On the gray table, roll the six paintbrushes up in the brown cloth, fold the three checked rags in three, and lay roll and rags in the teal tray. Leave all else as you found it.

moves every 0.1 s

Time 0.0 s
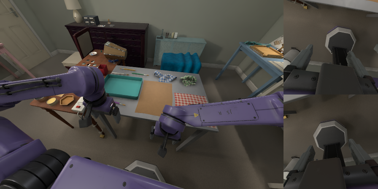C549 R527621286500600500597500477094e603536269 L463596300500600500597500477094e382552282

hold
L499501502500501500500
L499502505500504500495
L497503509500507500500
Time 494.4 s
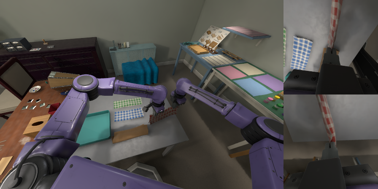C549 R560644349500600500461500592003e606580279 L524644333500600500540500408002e444569322

hold
hold
hold
hold
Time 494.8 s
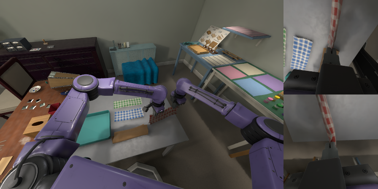C549 R561644349500600500461500592003e606580279 L525644333500600500540500408002e444569322

hold
hold
hold
hold
hold
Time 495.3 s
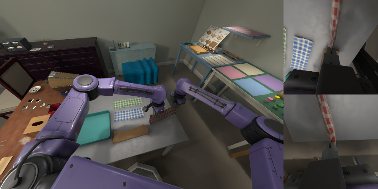C549 R561644349500600500461500592003e606580279 L525644333500600500540500408002e444569322

hold
R496498498500501500500 L496498500500502500500
R491497496500503500500 L490496501500503500500
R485494493500505500500 L483494502500506500500
R479492491500507500500 L477492502500508500500
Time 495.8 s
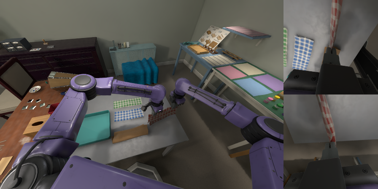C549 R558643347500600500464500593003e606579279 L522643333500600500537500407002e440568322

R473490489500510500500 L471491502500510501500e473497498
R468488487500512500500 L466489502500512501500e467498496
R466487485500513500500 L462488503500513501500e463499494
R465487484499513500500 L461488503500513500500
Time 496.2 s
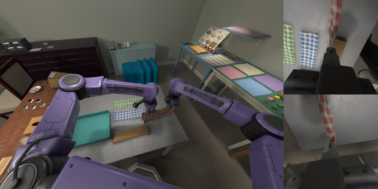C549 R548639343500600500476500597003e604576281 L511639334500600500524500403002e429567320

R465487485499513500500 L461487503500513501500
R466487485499513500500 L462487503500513501500
R469489487500512500500e488490507 L466489503500512501500
R473490488500510501500e491493505 L471491502500511500500
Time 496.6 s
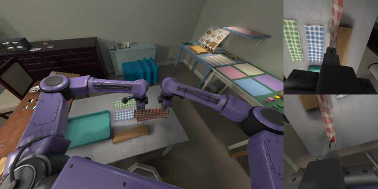C549 R536635338501600500492500600003e600571284 L497635335500600501508501400002e417565317

R479493491500508501500e491496505 L478493502500508500500
R485494494500506500500 L484494502500506501500
R492497496 L491497501
L496498500
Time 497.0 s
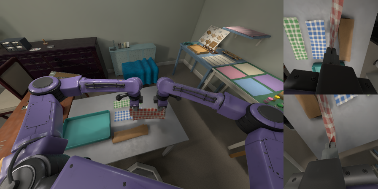C549 R530632335500600500500500600002e597569285 L491632336500600501500501400002e411565314

hold
hold
R500500500
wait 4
B500500501
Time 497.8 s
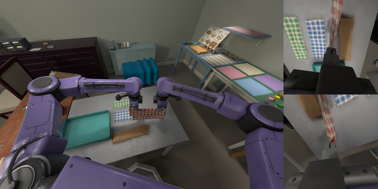C549 R530632335500600500500500600002e597569285 L491632335499600500500500400002e411565314

B500500508
B500500519
B500500531
R498500500 L498500500500500499500 B500500541
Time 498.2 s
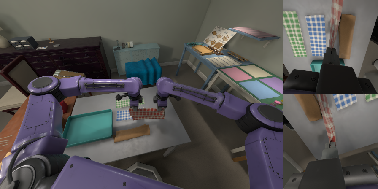C549 R530632335500600500500500600002e596569285 L490632335499600500500500400002e410565314

B500500550
L498500500 B500500558
R499499500 B500500566
B501500572
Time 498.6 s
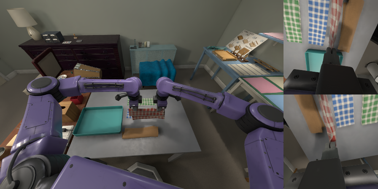C549 R530632335500600500500500600003e596569285 L490632335500600500500500400002e410565313

B501500576
R499500500 B501500579
B500500581
B500500580
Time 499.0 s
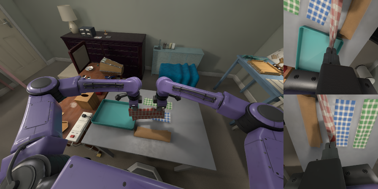C549 R529632335500600500500500600003e596569285 L490632335500600500500500400002e410565313

L499499499 B501500578
B501500575
B501500571
L501500500 B501500564
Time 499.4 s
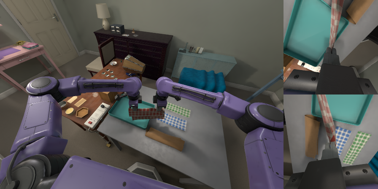C549 R529632335500600500500500600003e595569288 L490632335500600500500500400002e408565311

B501500556
B500500547
B500500537
R502500499 B501500527
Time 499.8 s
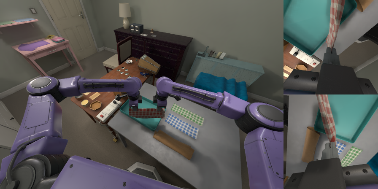C549 R530632335501600500500500600003e597569285 L490632335500600500500500400002e410565313

B501500516
R502500500500500501500 L502500500 B502500505
B510499493
B524499481
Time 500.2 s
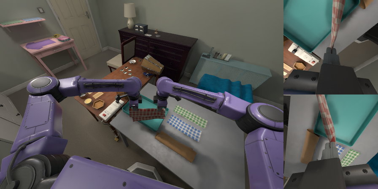C549 R530632336500600500500500600003e598569286 L491632336500600501500501400002e411565314

B539499473
R504504505 L503503505 B551499469
L502503505 B558498461
B560498457
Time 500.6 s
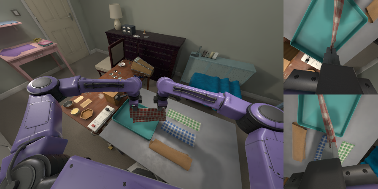C549 R530632335500600500500500600003e598569285 L491632335500600500500500400002e411565313

L502499499 B557498459
B550498464
L500498498500501500500 B540499470
B527499481
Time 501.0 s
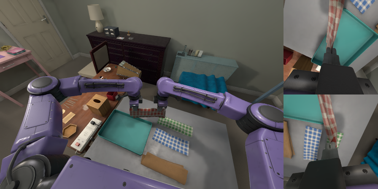C549 R530633335499600500500500600003e598569285 L491632335500600500500500400002e412565315

R497498497 L497499497 B512500493
hold
R497497496501500499500
R499498498 L499498498
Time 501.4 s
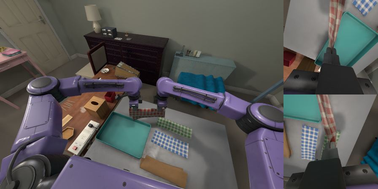C549 R530632335500600500500500600003e597569286 L491632336500600500499500400002e411565314

hold
hold
hold
hold
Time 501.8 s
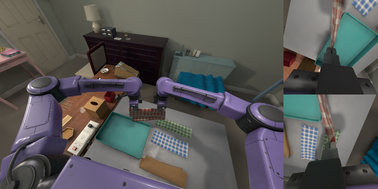C549 R530632335500600500500500600003e596569285 L490632335500600500499500400002e410565313

hold
hold
hold
hold
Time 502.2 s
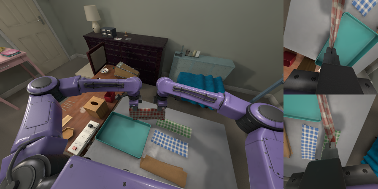C549 R530632335500600500500500600003e597569285 L491632335500600500499500400002e410565314

hold
hold
hold
hold
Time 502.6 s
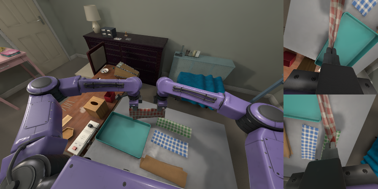C549 R530632335500600500500500600003e597569285 L491632336500600500499500400002e411565314

hold
hold
hold
hold
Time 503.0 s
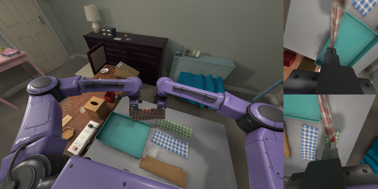C549 R530632335500600500500500600003e597569285 L491632335500600500499500400002e411565314

hold
hold
hold
hold
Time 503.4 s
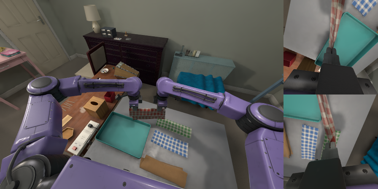C549 R530632335500600500500500600003e597569285 L491632335500600500499500400002e411565314

hold
hold
hold
hold
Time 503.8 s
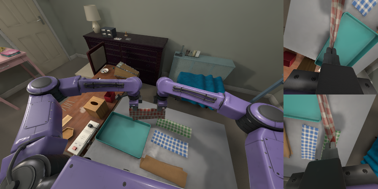C549 R530632335500600500500500600003e597569285 L491632335500600500499500400002e411565314

hold
hold
hold
hold
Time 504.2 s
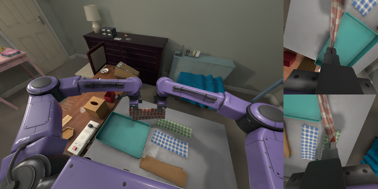C549 R530632335500600500500500600003e597569285 L491632335500600500499500400002e411565314

hold
hold
hold
R496499498499501500500 L496498499499501500500
R492497495498502500500 L492497498498502500500
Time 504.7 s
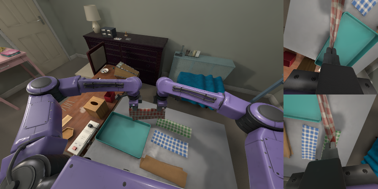C549 R530632335500600500500500600003e597569285 L490632335500600500499500400002e410565314

R486495492497504500500 L486495496497503500500
R481493489496505500500 L481494495496505500500
R475491485495506501500 L476492493494506501500
R470490482493507501500 L472490492493507501500
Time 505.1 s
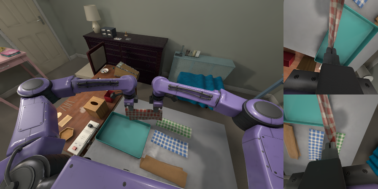C549 R524630332500600495505505600003e593566287 L484630334500600495494495400002e405564311

R468490480492508501500e481494507 L469490490493507501500
R468491479492508501500 L469491488493507501500
R468493476493508501500 L469493486492507502500
R469495474493507502500 L471495484492507502500e481503485
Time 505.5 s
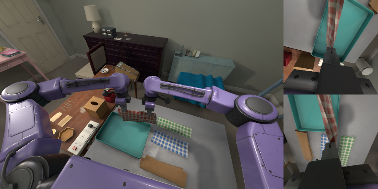C549 R511627323498599486516515598002e586563289 L472627329498599486484486402002e398564305

R470497473493507502500 L472498482492507502500e482505485
R472498472493506502500 L473499480493506502500e482505484
R472499471493506502500 L474500479493506502500e483504484
R472500471493505502500 L474500478493506502500
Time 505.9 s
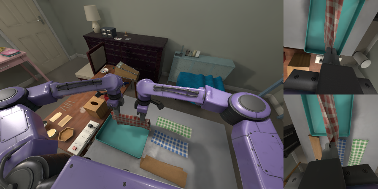C549 R501626313494597478523523595002e581562291 L463626322495597478477477405002e391565299

R472501470493505502500 L474500478493506502500
R473501471493505502500e488503503 L474500478493506503500
R473500470493506502500e488505503 L475501478493505503500
R473501471493506502500e487506503 L475501477493505502500
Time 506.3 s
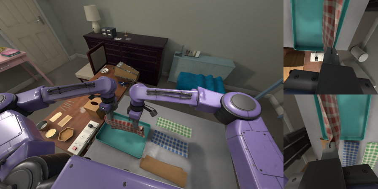C549 R491627303490595470528531591002e576563292 L454627314490595470472469409002e386566293

R473502470493505502500e486506503 L476502477493505502500
R475504470494504502500 L477504476493505502500
R479507472495503502500 L481507477494504502500
R486509476496502502500 L486509478496502502500
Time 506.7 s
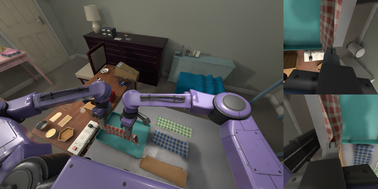C549 R483629293487593465532538587002e572565293 L446628306487592464468462413002e381569287

R491509482496501501500 L491509483497501502500
R495507487497501501500 L495508487498500501500
R497505492 L498505492
L499502496499500500500
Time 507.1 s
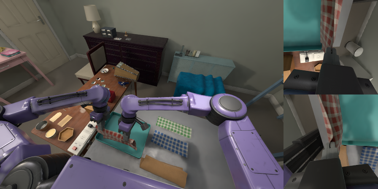C549 R481631288486591462532541585002e570566293 L444631302486591462468460414002e379570283

hold
hold
hold
hold
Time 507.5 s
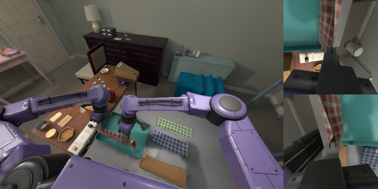C549 R481631288486591462532541585002e570566293 L444631302486591462468459415002e379570283

hold
hold
hold
hold
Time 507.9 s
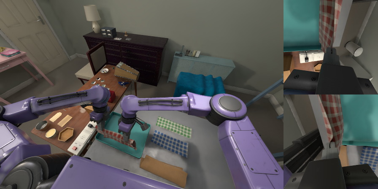C549 R481631288486591462532541585002e570566293 L444631302486591462468459414002e379570283

hold
hold
hold
R499503500 L499503500
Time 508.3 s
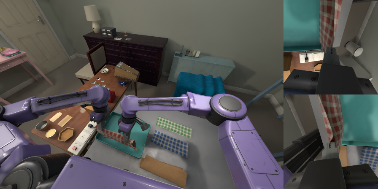C549 R481631288486591462532541585002e570566293 L444631302486591462468459414002e379570283

R498507500 L498507500
R497512500501500500500e496509501 L496513500501500500500
R496516501502500499500e495510501 L495517501502500499500
R497521503502500499500e495512501 L496522504502500499500
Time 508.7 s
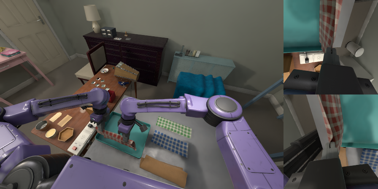C549 R480635288486592463532539586002e569569293 L443635302486592463468460414002e378571282

R499525507502500499500e495512501 L499525507502500499500
R502527511503500499500e497513501 L502526512503500499500
R505526515504500499500 L505525515504500499500
R507524518504500499500 L507524518504500498500
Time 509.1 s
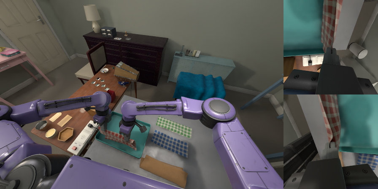C549 R481644292487593466533536587002e567572293 L444644306487593466468463413002e380572284

R508522520504500499500 L508523519505500498500
R508522520505500498500 L508522520505500498500
R508522521505500498500 L508522521505500498500
R508522521505500498500e499512499 L508522521505500498500
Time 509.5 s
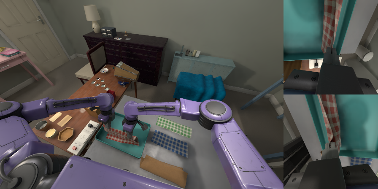C549 R483652300489595471533531589002e567575294 L446652313489595471467469411002e383573289

R508522521505500498500 L508522521505500498500e510504513
R509522521505500498500 L508521521505500498500e510507512
R509522521505500498500 L508521521505500498500
R508521521505500499500 L508521521505500498500
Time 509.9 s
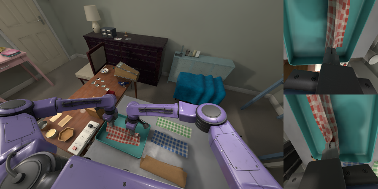C549 R486660307492597476534525591002e566580293 L449660321491597476466474409002e386576294

R508521521505500498500 L508521521506500498500
R508522521506500498500 L508521521506500498500
R508521521506500498500 L509521521506500498500
R508521521506500498500 L509521521506500497500
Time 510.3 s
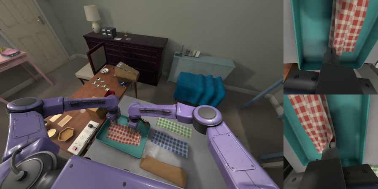C549 R489668315494598483534519592002e564583293 L452668328493598482466481408002e390578298

R509521521506500498500 L508521521506500497500
R507518519505500498500e496511498 L507518520505500498500
R507515517505500498500 L506515517505500498500
R505511513 L505511513504500499500
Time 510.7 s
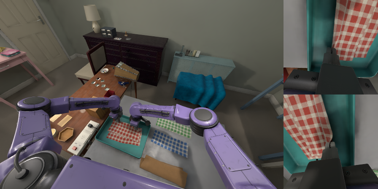C549 R491674321496599488534512593002e563586292 L454674335496599488466487407002e394580301

R504508510503500499500 L504508510503500499500
R502505506 L503504506
R501502503
hold
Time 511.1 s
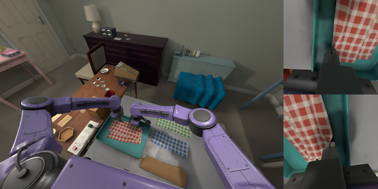C549 R492676323497599490534510593002e562587292 L455676337496599490465489407002e395581303

hold
R500499500500501500510 L500500500501500500510
R500499500500501500506 L500500500501500500506
L500499500
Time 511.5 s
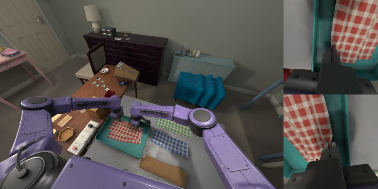C549 R492675323497599490535510593007e562587292 L455676337496599490465490407006e395581303

R500499499501500500508 L500498499501500500508
R500498499 L499497499501500499500
R501496499502500500506 L499496499502500499506
R501492499503500499500 L499492499503500499500
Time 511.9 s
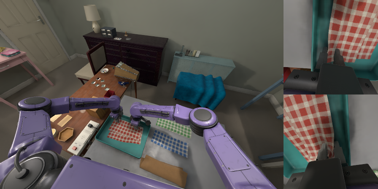C549 R492674323496600492535509593021e562586292 L455675337497600492465492407020e394581302

R502488497504500498506 L498488499504500499507
R502485496504500498500 L496485498504500498500
R502484494504500498505 L494484497505500498504
R502487493504500499500e508489501 L494487496
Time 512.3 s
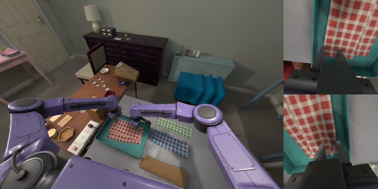C549 R493669322499600497535503594032e564581293 L453670336499600498465497406031e390579298

R501490492503500499500 L495490495503500499503
R501493494503500499500 L496494496502500499500
R501495495 L497496497
hold
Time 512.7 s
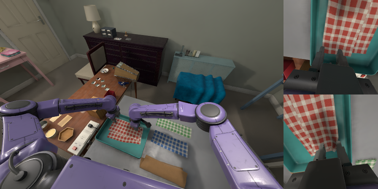C549 R493667319500600500535500594032e566579293 L452668335500600500465500406034e387578295

R500499499500500500503 L499499499
hold
hold
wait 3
R500502499 L500501500
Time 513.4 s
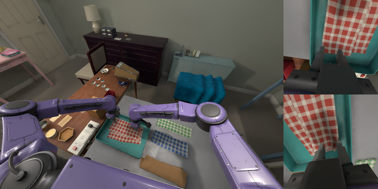C549 R493667319500600500535500594035e566579293 L452667335500600500465500406034e387578295

R500504499 L500504500
R500507499 L500507500
R500509499500500500497 L500509500501500500497
R499511499 L500510500
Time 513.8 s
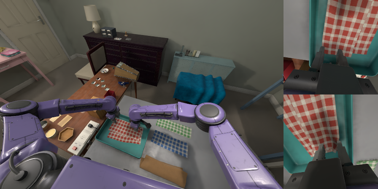C549 R493669319500600500535500594032e565580293 L452669335500600500465500406031e387578295

R499511498 L500511500e502507501
R500510499 L500509500
R500508499 L500508499
R500507500 L500507500
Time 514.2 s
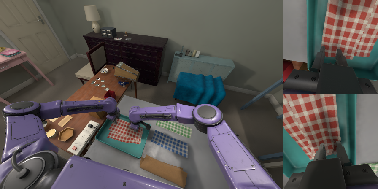C549 R493673319500600500535500594032e564582293 L452673335500600501465501406031e388580295

R500507499 L500508500
R500508499 L500508500
R500508500 L500507500
R500507500 L500506500
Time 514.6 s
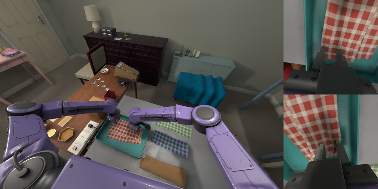C549 R493676319500600500535500594032e563583293 L452676335500600501465501406031e388581296

R500505500 L501505500
R500504500e501505499 L501504500
Re501505499
L500501500
